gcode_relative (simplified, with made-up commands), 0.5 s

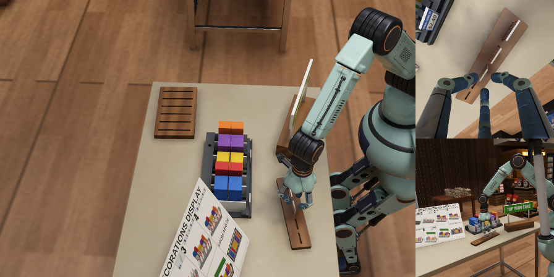R 325 362 72, 0 0 -100, -98 -17 0, 28, tips 0 -22 147, 19 11 147, -19 11 147. Base. Camera 494 1274 1389, 7 -65 -75, -100 -8 -2

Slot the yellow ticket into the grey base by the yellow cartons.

G91 G1 X0.2 Y-0.4 Z-27.6 A-0.4 B-0.3 C-0.5 S27.5
